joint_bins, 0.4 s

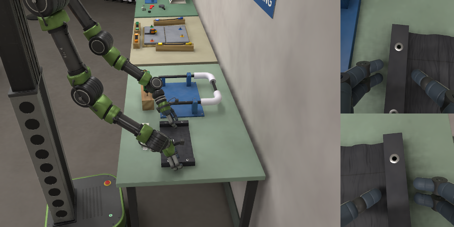R joints 29 8 53 53 -64 36, 521 -351 12, 44 -8 -89, -18 -98 0, 42, tips 0 -30 130, 12 29 131, -12 29 131. L joints -25 22 35 61 -38 50, 575 -54 26, 45 -9 -89, -19 -98 0, 42, tips 0 30 146, 12 -29 147, -12 -29 147. Torso joints 833. Base. Camera 241 -1391 1049, 18 80 -57, 97 -23 -1

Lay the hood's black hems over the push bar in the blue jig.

128 129 127 128 128 128 67 128 132 128 128 124 128 128 124 128 128 128 127 128 128 128 64 128 123 128 128 132 128 128 132 128 128 128 128 128
